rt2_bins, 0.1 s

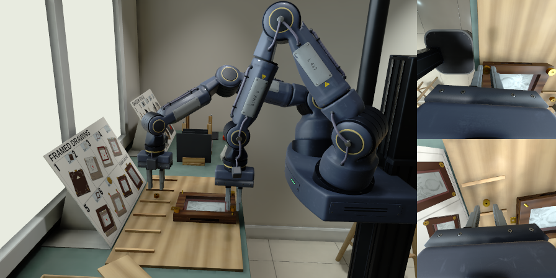R 629 -19 57, 0 0 -100, -99 10 0, 30. L 368 135 72, 0 1 -100, 100 -9 0, 18. Base. Camera 422 1007 549, 3 -95 -30, -100 -3 2

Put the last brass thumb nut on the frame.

0 128 128 128 128 128 128 186 128 128 128 128 128 128 255 128 128 128
